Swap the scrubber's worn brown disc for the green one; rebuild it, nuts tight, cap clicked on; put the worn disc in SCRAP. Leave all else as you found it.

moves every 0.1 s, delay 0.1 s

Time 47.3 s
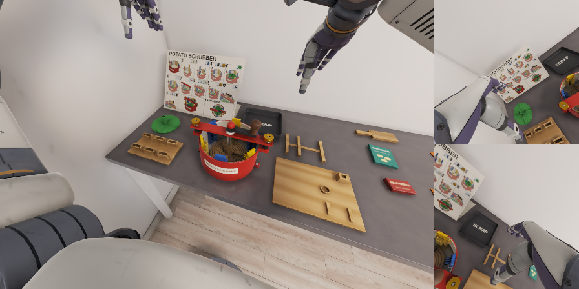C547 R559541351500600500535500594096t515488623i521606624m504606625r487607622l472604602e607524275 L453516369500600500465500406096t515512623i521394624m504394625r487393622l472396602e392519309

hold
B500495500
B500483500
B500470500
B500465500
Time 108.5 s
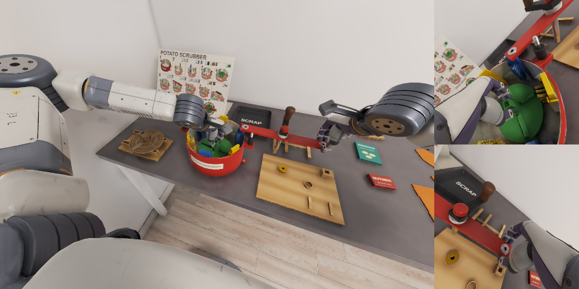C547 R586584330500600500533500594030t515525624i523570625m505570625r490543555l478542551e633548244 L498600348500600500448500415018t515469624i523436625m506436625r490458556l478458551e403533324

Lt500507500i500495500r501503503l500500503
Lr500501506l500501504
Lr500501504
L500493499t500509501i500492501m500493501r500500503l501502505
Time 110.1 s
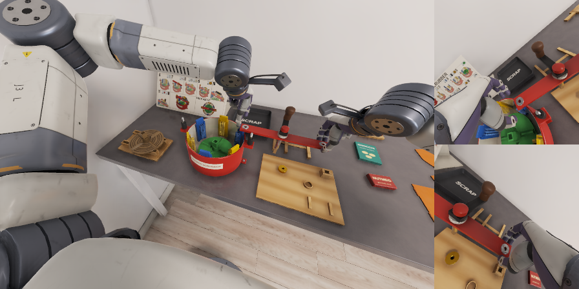C547 R586584330500600500533500594030t515525624i523570625m506570625r490543555l478542551e632548245 L524575351500600500465500406046t515483625i523423626m506423625r490460566l478461560e433515329

L503526501t501488498i500507499m500506499r500500499l500500499
L500518500t500499500i500502500m500501500r500500501l500500501
Lt500503500i501500500
Lt499506501i500498500m500499501r500500501
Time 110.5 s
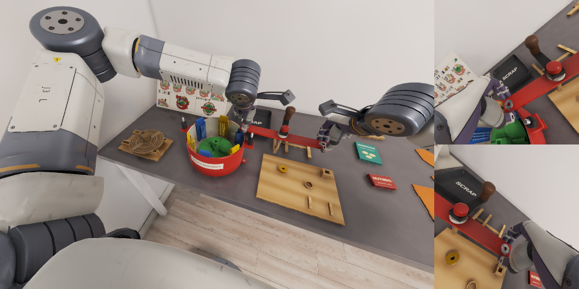C547 R586584330500600500533500594030t515525624i523570625m506570625r490543555l478542551e633548244 L526583352500600500466500406033t515476624i523428625m506427625r490460565l479461559e435518331

L500501500i500499500
Lt500496500i500505500m500504500
Li500504500m500505500
Lt500494500i500505500m500505500
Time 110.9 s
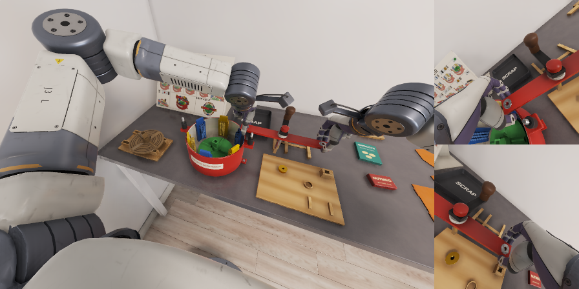C547 R586584330500600500534500594030t515525624i523570625m506570625r490543555l478542551e633548244 L526584352500600500466500406039t515480625i524427625m506427625r490460566l479461560e435518331

Lt500499500i500501500m501500500
Lt501489498i499505499m500505498r500500499l500500499
Lt502478494i499510497m500510496r500500497l500500497
Lt503472491i498514496m499513495
Lr500500497l501500497
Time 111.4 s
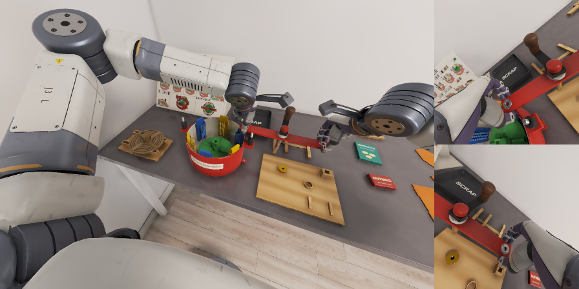C547 R586584330500600500533500594030t515525624i523570625m506570625r490543555l478542551e633548244 L526584352500600500466500406031t515475624i524430625m506430625r490460563l479461557e435518331

Lt503473491i498515496m499514495r500500497l501499498
Ll501499498
Lr500500497l500500498
hold
Lr500499497l500500498
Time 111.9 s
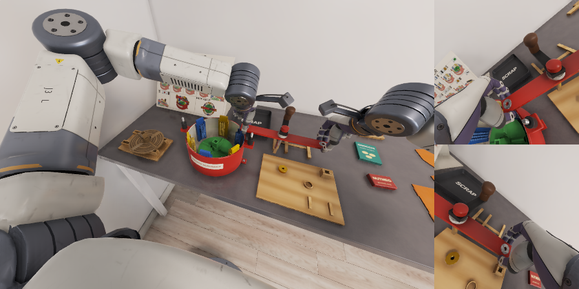C547 R586584330500600500533500594030t515525624i523570625m506570625r490543555l478542551e633548244 L526584352500600500466500406030t515475624i523430625m506430625r490460560l479460554e435518331

R500497500 L499498499
R500488500 L499488499
R500476500 L499476498t502473491r499499498l500499498e497487494
R499463499 L498462499e495482491
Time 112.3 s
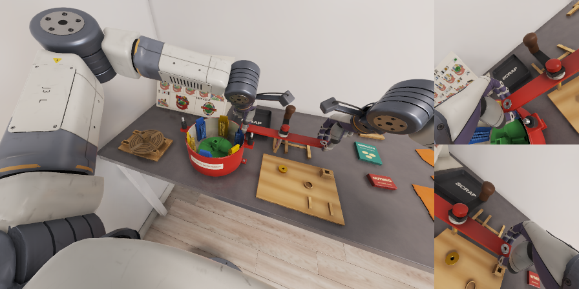C547 R586581330500600500533500594030t515525624i523570625m506570625r490543555l478542551e633547244 L525582351500600499466499406030t515475624i523430625m506430625r490459558l479460553e435518331

R496455499 L496454499e493480489
R490455500 L490454501r500498499l500499499e487483488
R482461502 L482461502
R471472504 L471472504
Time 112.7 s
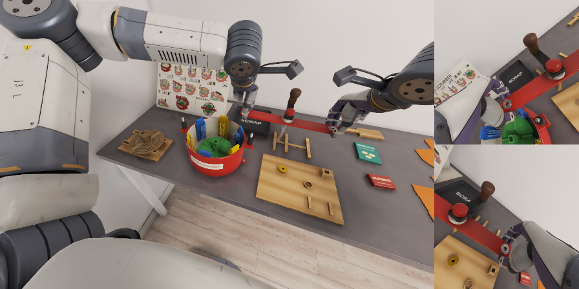C547 R583566330500600500533500594030t515525624i523570625m506570625r490543555l478542551e631541247 L523565351500600500466500406030t515475624i523430625m506430625r490457556l478458551e432511327

R462481505 L462481505
R453490506 L452490506
R447495506e474486535 L446496506e450513485
R444498507e470486536 L444499507e449516482
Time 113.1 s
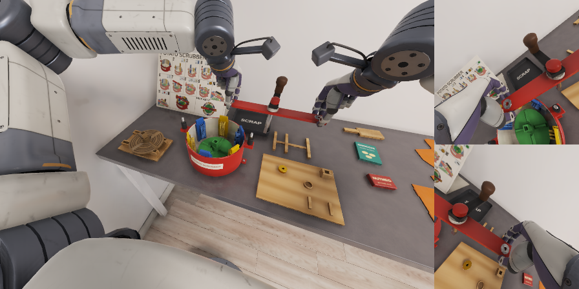C547 R566559332500600500533500594030t515525624i523570625m506570625r490543555l478542551e622534261 L505559354500600500466500406030t515475624i523430625m506430625r490457555l478458551e413513322

R444499507e467487536 L444499507e451519479
R444500507e464489536 L444499507e453523478
R445500506e462489534 L445499506e455524476
R448500506e463490529 L448501506e461524476
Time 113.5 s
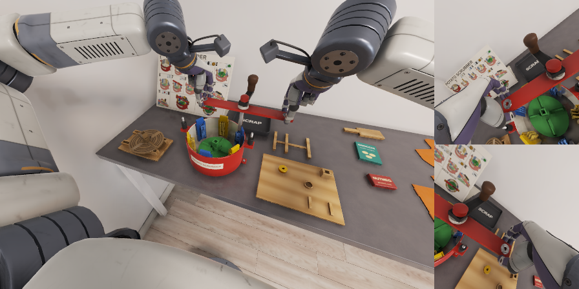C547 R547559335500600500533500594030t515525624i523570625m506570625r490543555l478542551e612530272 L486559356500600500466500406030t515475624i523430625m506430625r490457555l478458551e399519315

R454503505 L454504505e467524478
R467511503 L466511503e475521482
R479520502 L478519502
R490529501 L490527501
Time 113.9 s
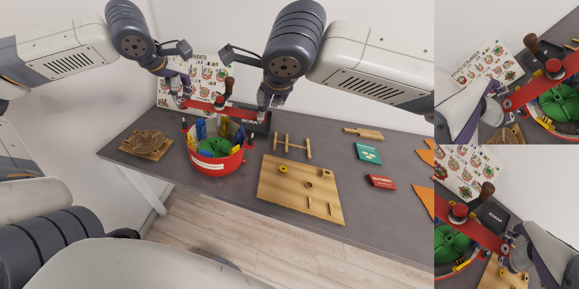C547 R531562337501600500533500594030t515525624i524570625m506570625r490543555l478542551e600527282 L470562358501600500466500406030t515475624i523430625m506430625r490457555l478458551e386529307

R497531501 L497531501
R500526500 L500527500
R501519500 L500519500
R500509499 L500509499
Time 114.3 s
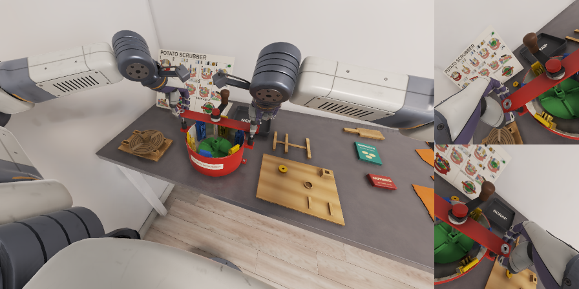C547 R528573337500600500533500594030t515525624i524570625m506570625r490543555l478542551e598533285 L468573359500600499466499406030t515475624i523430625m506430625r490457555l478458551e382534305

hold
hold
hold
R500500499 L500500500501500500500
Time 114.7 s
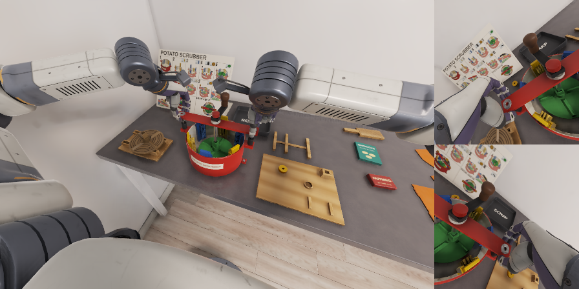C547 R528574337500600500533500594030t515525624i524570625m506570625r490543555l478542551e598534285 L468574359500600500466500406030t515475624i523430625m506430625r490457555l478458551e382535305

R501501499501500500500 L500501499
R501502499502500500500 L500502499502500499500
R501502499503500499500 L500502499502500499500
R500502499 L500502499502500499500
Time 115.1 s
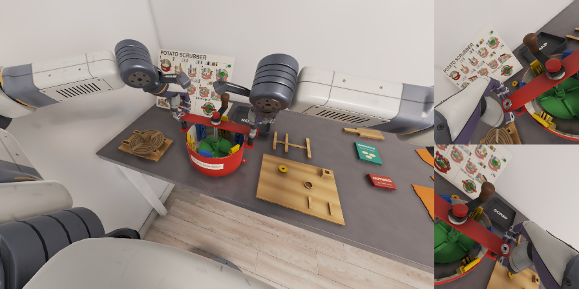C547 R529575337500600501533499594030t515525624i524570625m506570625r490543555l478542551e599535285 L468575359501600501466502406030t515475624i523430625m506430625r490457555l478458551e382535305

R499502499502500499500 L500502499502500499500
R499502499 L499502500
R500502499502501500500 L499502500502500500500
R500502500 L500502499
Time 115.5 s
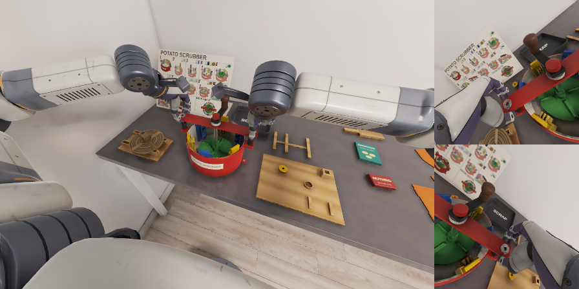C547 R528576337501600504534496594030t515525624i523570625m506570625r490543555l478542551e599535285 L468576359502600504466504406030t515475624i523430625m506430625r490457555l478458551e381537304

R501502500
R500502500 L500502500
R500503500498500500500 L500503500498500500500
R500504500497500501500 L500504500497500501500t501473491
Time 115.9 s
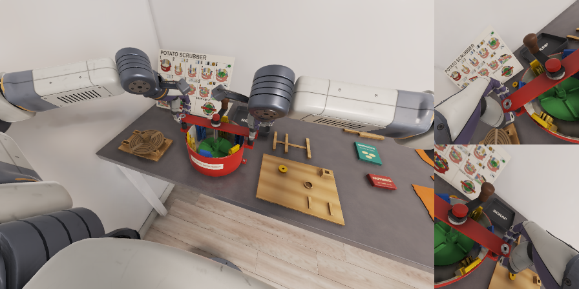C547 R528577337501600504534496594030t515525624i523570625m506570625r490543555l478542551e599536285 L468577359501600504466504406030t515475624i523430625m506430625r490457555l478458551e381537304

R501504500496500501500 L500504500496500501500
R501502500497500501500 L500503500497500501500
L500501500
hold
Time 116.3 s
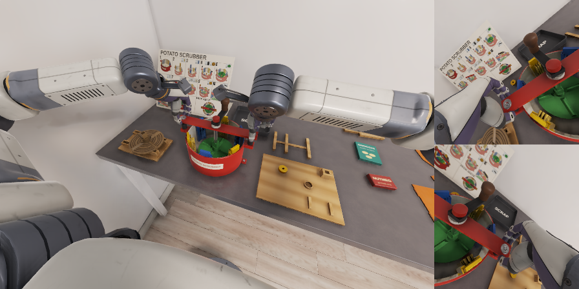C547 R529579337500600500534500594030t515525624i523570625m506570625r490543555l478542551e599537285 L468579358500600500466500406030t515475624i523430625m506430625r490457555l478458551e382536305

hold
hold
R500502500 L500501500
R500504500 L500504500
R500506500 L500506499
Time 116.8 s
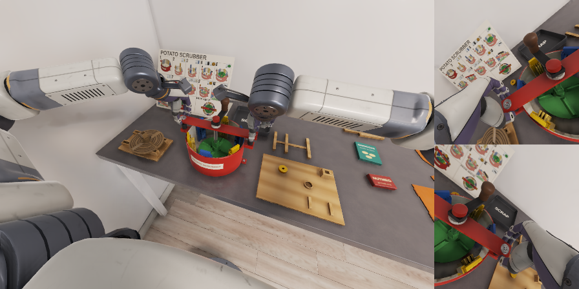C547 R529579337500600500534500594030t515525624i523570625m506570625r490543555l478542551e599537285 L468579359500600500466500406030t515475624i523430625m506430625r490457555l478458551e382536305

R500505500 L500505499
R500505499 L500504499
R500504499t501520494i499490497m500490496 L500504500t501479494i500511498m500510497
Rt500507499i500496499m500496499 Lt500493498i500504499m500504499
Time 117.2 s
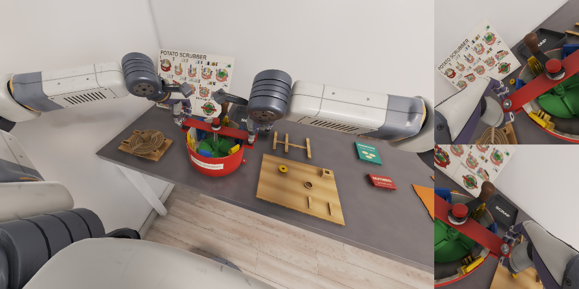C547 R529581337500600500534500594030t515525624i523570625m506570625r490543555l478542551e599538285 L468581359500600500466500406030t514475624i523430625m506430625r490457555l478458551e382537305

Rt500499500i500501500m500501500 Lt500501500i500499500m500499500
Rt500497500i500503500m500503500 L500500499t500503500i499497500m500497500
Rt500497500i500504500m500504500 Lt500503500i499496500m500496500
hold
